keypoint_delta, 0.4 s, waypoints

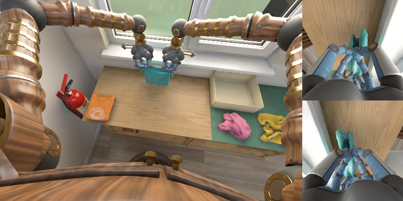R 119 686 600, -7 100 1, -81 -5 -58, 1, tips 0 -6 178, 8 4 179, -2 15 178, -19 0 175. L -43 686 626, 7 100 -2, -58 5 82, 11, tips 0 16 173, 12 0 171, 0 -14 172, -14 1 172. Base. Camera 1794, 0 88 47, 100 0 0

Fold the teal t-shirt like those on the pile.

R508522529496500499503501504t500525483i463496470m502463473r527500483 L508522529505500492493502510t500486491i480500486m499521485r522500485 B500500500
